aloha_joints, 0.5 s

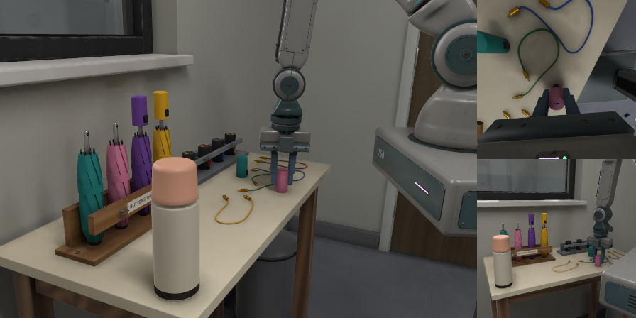R joints 34 40 4 135 -28 5 -92, 359 -174 733, 1 0 -100, -100 1 -1, 27. Torso joints 484. Base. Camera 472 770 1062, -1 -96 -29, -100 0 2
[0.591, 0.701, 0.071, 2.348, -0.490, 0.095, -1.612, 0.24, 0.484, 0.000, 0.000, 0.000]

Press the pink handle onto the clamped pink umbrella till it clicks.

[0.662, 0.549, 0.193, 2.356, -0.412, 0.255, -1.577, 0.00, 0.484, 0.000, 0.000, 0.000]
